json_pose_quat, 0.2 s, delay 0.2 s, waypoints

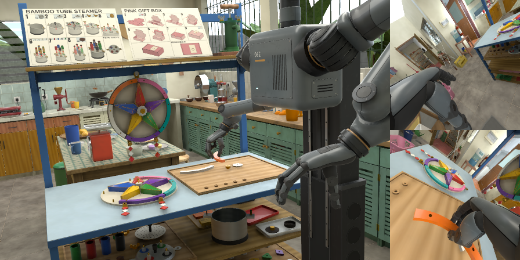R 26 -653 922, 0 0 -100, 95 -30 0, 14, tips 16 31 123, 25 62 124, 6 61 124, -14 42 56. L 300 368 1083, 18 -10 -98, -86 47 -20, 96, tips 17 13 122, 29 -106 123, 6 -107 125, -18 -107 121. Base. Camera 795 953 1381, -38 -91 -18, -92 39 -7
{"right": {"position": [0.026, -0.653, 0.922], "rotation": [0.002, -0.806, -0.591, 0.000], "gripper": 0.014, "thumb": [0.016, 0.031, 0.123], "index": [0.025, 0.062, 0.124], "middle": [0.006, 0.061, 0.124], "ring": [-0.014, 0.042, 0.056]}, "left": {"position": [0.300, 0.368, 1.083], "rotation": [0.051, -0.507, 0.856, -0.088], "gripper": 0.096, "thumb": [0.017, 0.013, 0.122], "index": [0.029, -0.106, 0.123], "middle": [0.006, -0.107, 0.125], "ring": [-0.018, -0.107, 0.121]}, "base": [0.000, 0.000, 0.000]}

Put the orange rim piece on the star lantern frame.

{"right": {"position": [0.026, -0.654, 0.922], "rotation": [0.002, -0.806, -0.592, -0.001], "gripper": 0.000, "thumb": [0.019, 0.049, 0.117], "index": [0.024, 0.054, 0.122], "middle": [0.006, 0.051, 0.120], "ring": [-0.013, 0.041, 0.057]}, "left": {"position": [0.300, 0.367, 1.083], "rotation": [0.050, -0.506, 0.857, -0.085]}, "base": [0.004, 0.000, 0.000]}
